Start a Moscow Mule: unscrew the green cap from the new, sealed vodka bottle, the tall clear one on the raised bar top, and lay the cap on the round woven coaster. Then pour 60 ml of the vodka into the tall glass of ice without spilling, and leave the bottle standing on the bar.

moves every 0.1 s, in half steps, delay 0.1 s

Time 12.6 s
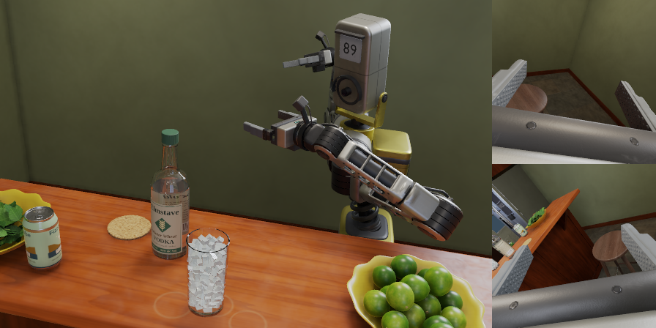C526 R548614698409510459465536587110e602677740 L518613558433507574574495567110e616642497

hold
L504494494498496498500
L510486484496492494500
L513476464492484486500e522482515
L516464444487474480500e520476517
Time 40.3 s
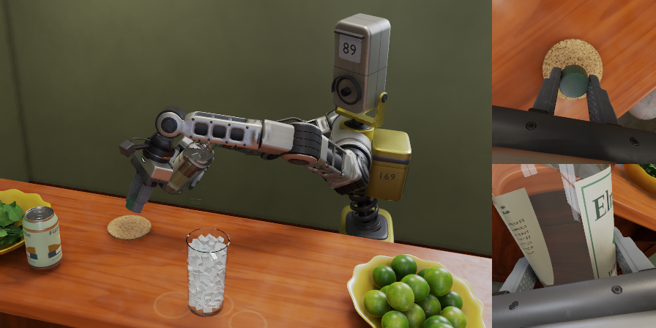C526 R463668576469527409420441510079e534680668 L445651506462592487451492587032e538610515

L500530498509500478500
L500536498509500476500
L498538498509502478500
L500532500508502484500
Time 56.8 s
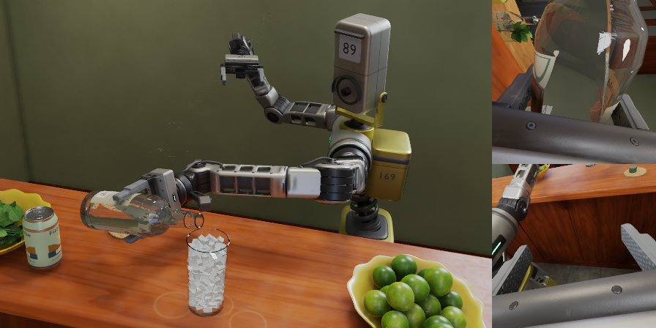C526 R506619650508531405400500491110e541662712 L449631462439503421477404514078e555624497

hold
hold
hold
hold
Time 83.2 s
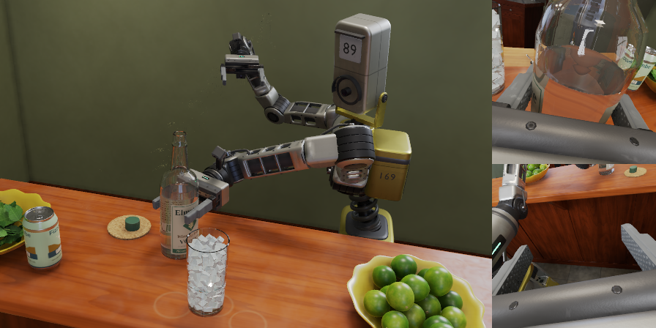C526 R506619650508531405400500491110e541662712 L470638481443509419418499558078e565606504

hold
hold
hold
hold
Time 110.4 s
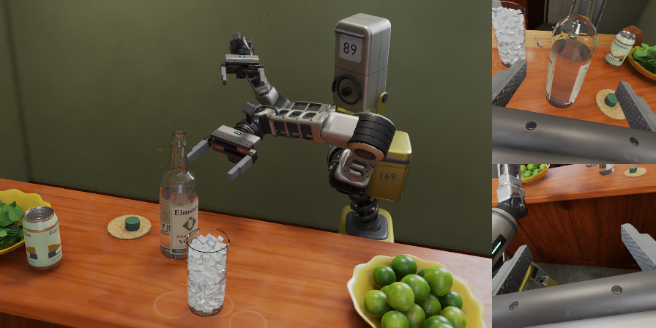C526 R506619650508531405400500491110e541662712 L487625507444524421419500558110e574600507

hold
hold
hold
hold
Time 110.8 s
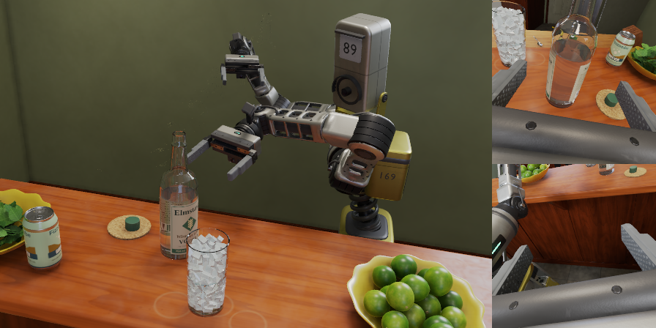C526 R506619650508531405400500491110e541662712 L487625507444524421419500558110e574600507

hold
hold
hold
hold
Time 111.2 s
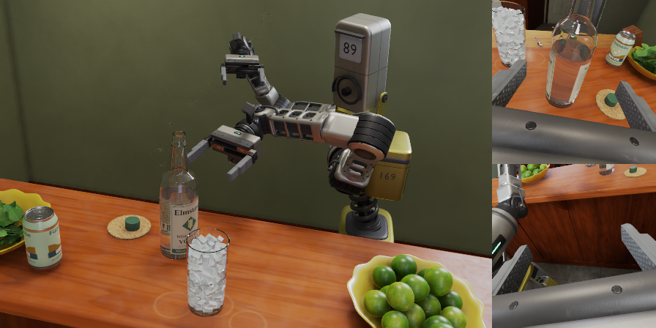C526 R506619650508531405400500491110e541662712 L487625507444524421419500558110e574600507

hold
hold
hold
hold
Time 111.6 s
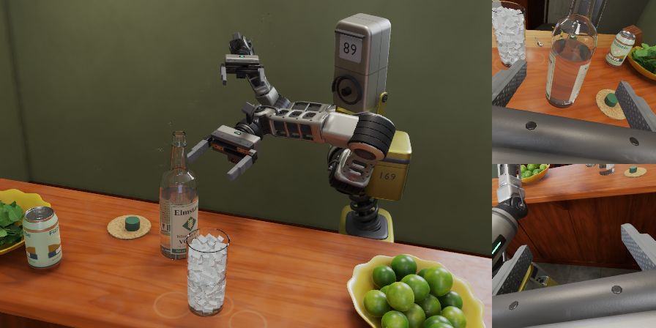C526 R506619650508531405400500491110e541662712 L487625507444524421419500558110e574600507

hold
hold
hold
hold
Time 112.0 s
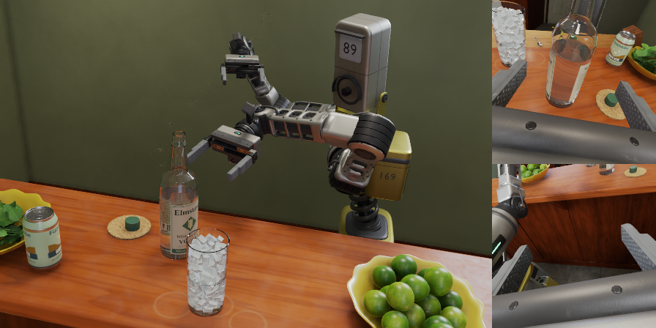C526 R506619650508531405400500491110e541662712 L487625507444524421419500558110e574600507

hold
hold
hold
hold
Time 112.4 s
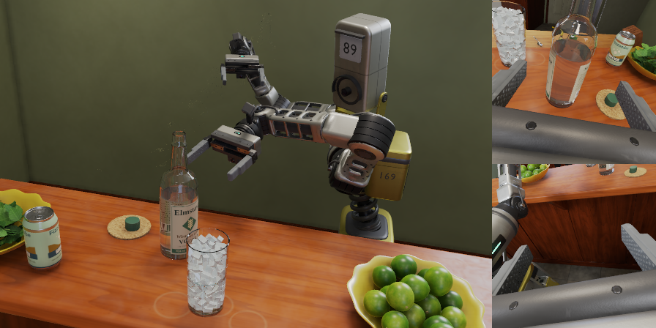C526 R506619650508531405400500491110e541662712 L487625507444524421419500558110e574600507

hold
hold
hold
hold
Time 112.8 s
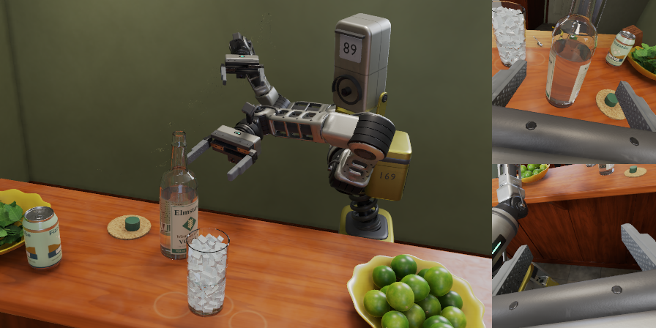C526 R506619650508531405400500491110e541662712 L487625507444524421419500558110e574600507

hold
hold
hold
hold
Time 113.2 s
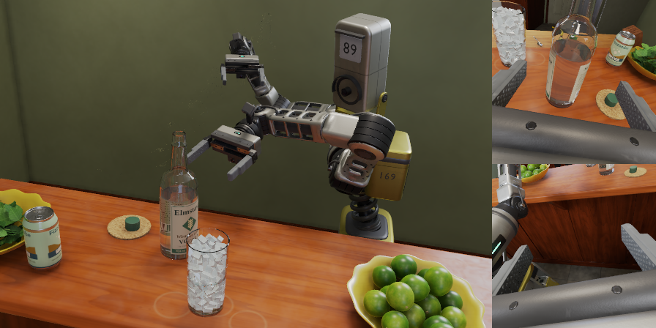C526 R506619650508531405400500491110e541662712 L487625507444524421419500558110e574600507

hold
hold
hold
hold
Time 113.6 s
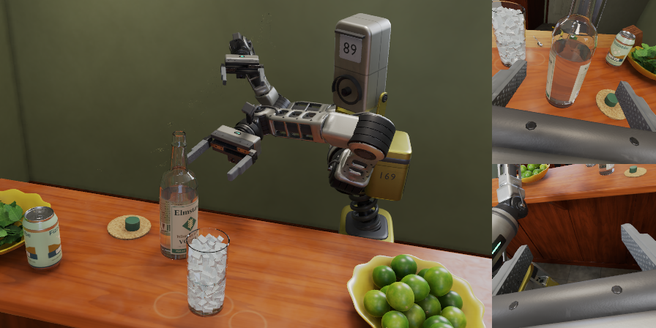C526 R506619650508531405400500491110e541662712 L487625507444524421419500558110e574600507

hold
hold
hold
hold
